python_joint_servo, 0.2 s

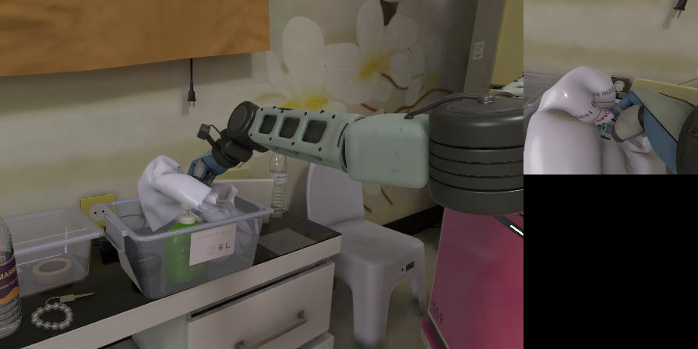R joints -56 100 -85 107 127 47 9, 988 -47 560, 46 26 -85, 49 -87 0, 0, tips 14 28 105, 14 43 105, 5 38 53, -9 36 47, -18 35 42. Camera 756 724 809, 9 -96 -25, -99 -10 4
arm.servo_j([-0.980, 1.742, -1.479, 1.869, 2.224, 0.820, 0.158])
arm.gripper.move(0.000)
arm.move_thumb(0.014, 0.028, 0.105)
arm.move_index(0.014, 0.043, 0.105)
arm.move_middle(0.005, 0.038, 0.053)
arm.move_ring(-0.009, 0.036, 0.047)
arm.move_little(-0.018, 0.035, 0.042)

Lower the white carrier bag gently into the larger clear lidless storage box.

arm.servo_j([-0.970, 1.766, -1.456, 1.857, 2.223, 0.806, 0.147])
arm.move_thumb(0.016, 0.053, 0.095)
arm.move_index(0.018, 0.021, 0.094)
arm.move_middle(0.005, 0.037, 0.053)
arm.move_little(-0.018, 0.035, 0.043)
